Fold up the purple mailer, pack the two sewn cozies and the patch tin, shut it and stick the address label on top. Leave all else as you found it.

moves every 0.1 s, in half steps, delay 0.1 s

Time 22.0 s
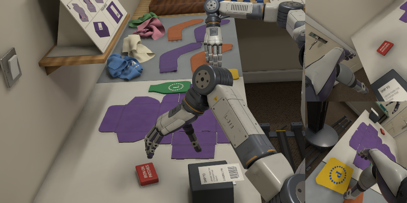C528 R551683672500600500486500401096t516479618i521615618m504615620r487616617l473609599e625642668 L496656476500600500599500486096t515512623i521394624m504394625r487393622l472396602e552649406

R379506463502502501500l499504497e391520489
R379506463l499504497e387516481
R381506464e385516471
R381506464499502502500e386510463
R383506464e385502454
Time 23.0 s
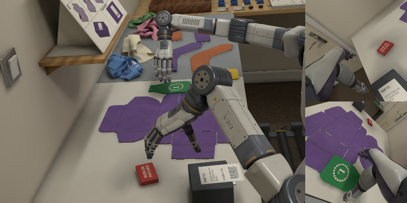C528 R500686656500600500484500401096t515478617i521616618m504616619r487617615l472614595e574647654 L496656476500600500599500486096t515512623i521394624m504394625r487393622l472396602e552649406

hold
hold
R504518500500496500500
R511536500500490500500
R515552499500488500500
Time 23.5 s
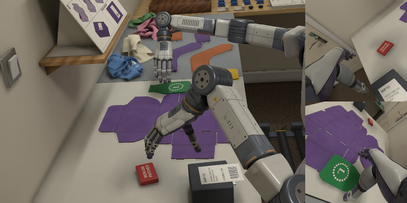C528 R500688656500600500486500401096t515478617i521616618m504616619r487617615l472614595e574647654 L496656476500600500599500486096t515512623i521394624m504394625r487393622l472396602e552649406

R513556500500488500500
R509554499500492500500
R503544499
R500526500
R500510500
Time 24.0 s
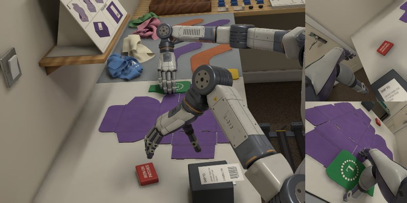C528 R502700656500600500493500400096t515478617i521616618m504616619r487617615l472614595e575653654 L496656476500600500599500486096t515512623i521394624m504394625r487393622l472396602e552649406

hold
hold
hold
Rt500509505i500491506m500488506r500488506l500489508
Rt500511506i500490506
Ri500488507m500488505r500488505l500490507
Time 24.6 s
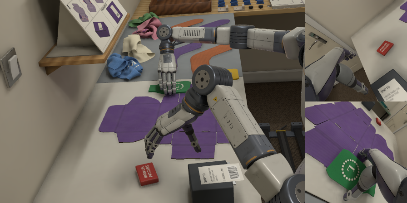C528 R502700656500600500493500400096t515483621i521610622m504610623r487609620l472606601e576653654 L496656476500600500599500486096t515512623i521394624m504394625r487393622l472396602e552649406

Rt500506503i500494503m500495502r500497502l500495503
Rt500502501i500497501m500495501r500496500
Rt500503501i500498501
Rt500504501i500497501
hold
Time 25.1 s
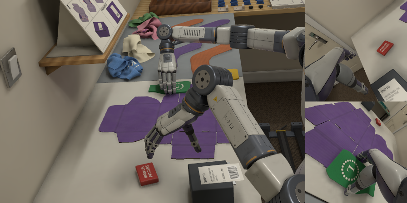C528 R502700656500600499493499400096t515489623i521603625m504606625r487602621l472602604e576653654 L496656476500600500599500486096t515512623i521394624m504394625r487393622l472396602e552649406

Rt500505502m500498501r500497500l500497502
Rt500510502i500496501m500497501r500496500
Rt500514503i500494502m500495501
Rt500517503i500493502m500495501
Ri500494501m500496500
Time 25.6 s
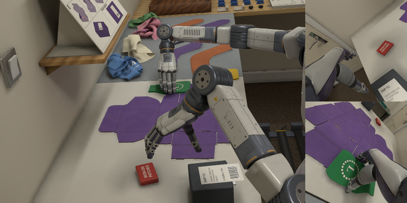C528 R502700656500600500493500400091t515496625i521600626m504603626r488598621l472597606e576653654 L496656476500600500599500486096t515512623i521394624m504394625r487393622l472396602e552649406

Rt500512502i500495501m500497500
hold
Rl500501500
Rt500498499i500500499m500499500r500499500
Rt500495499i500501499m500500501
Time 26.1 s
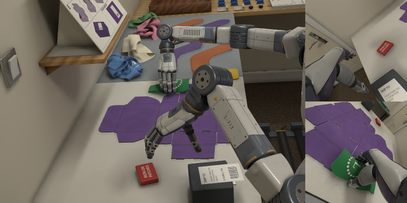C528 R502700656499600499493499400075t515508627i521595627m504601625r488598621l472598606e576653654 L496656476500600500599500486096t515512623i521394624m504394625r487393622l472396602e552649406

Rt500493499i500502499r500498500l500499500
Rt500495499l500498501
Rt500496499i500501500
Rt500497499
Ri500501500m500501500
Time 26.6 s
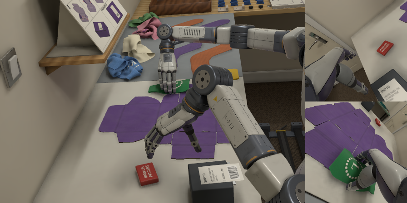C528 R502700656499600499493499400085t514499625i521598626m504601626r488596621l472596607e576653654 L496656476500600500599500486096t515512623i521394624m504394625r487393622l472396602e552649406

Rt501503500i500498500m500499499
R500504500t501509501i500495501m500498500
R500502500t501514501i500492501m500496500r500499500
Rt501513501i500492501m500495501r500498500l500499500
Rt500509500r500497500
